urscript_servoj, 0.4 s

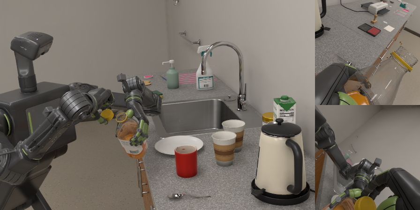R joints 81 21 -34 68 127 -95 -61, 469 -42 282, -9 61 -78, -46 67 58, 34, tips 15 23 124, 24 70 125, 6 73 125, -10 43 56, -22 41 51. L joints 68 46 -46 122 74 -72 89, 454 57 169, -9 -75 -65, -99 -1 15, 49, tips 14 -14 124, 21 -80 125, 4 -76 130, -13 -81 122, -27 -86 110. Torso joints 373. Camera 1398 -938 696, -60 75 -29, 79 61 -7
servoj([1.4127, 0.3585, -0.5942, 1.1859, 2.2225, -1.6653, -1.0593]) # right
rq_move(166) # right
set_thumb([0.015, 0.023, 0.124]) # right
set_index([0.024, 0.070, 0.125]) # right
set_middle([0.006, 0.073, 0.125]) # right
set_ring([-0.010, 0.043, 0.056]) # right
set_little([-0.022, 0.041, 0.051]) # right
servoj([1.1841, 0.8097, -0.7945, 2.1263, 1.2838, -1.2509, 1.5467]) # left
rq_move(126) # left
set_thumb([0.014, -0.014, 0.124]) # left
set_index([0.021, -0.080, 0.125]) # left
set_middle([0.004, -0.076, 0.130]) # left
set_ring([-0.013, -0.081, 0.122]) # left
set_little([-0.027, -0.086, 0.110]) # left
set_torso([0.373])

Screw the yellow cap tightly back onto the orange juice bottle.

servoj([1.3464, 0.3452, -0.6088, 1.2465, 2.1975, -1.6084, -1.0762]) # right
rq_move(206) # right
set_thumb([0.016, 0.034, 0.122]) # right
set_index([0.022, 0.065, 0.124]) # right
set_middle([0.006, 0.068, 0.124]) # right
set_little([-0.021, 0.041, 0.052]) # right
servoj([1.1656, 0.7906, -0.8455, 2.1610, 1.1890, -1.2283, 1.5154]) # left
rq_move(164) # left
set_thumb([0.020, -0.067, 0.103]) # left
set_index([0.020, -0.050, 0.118]) # left
set_middle([0.005, -0.043, 0.117]) # left
set_ring([-0.013, -0.074, 0.121]) # left
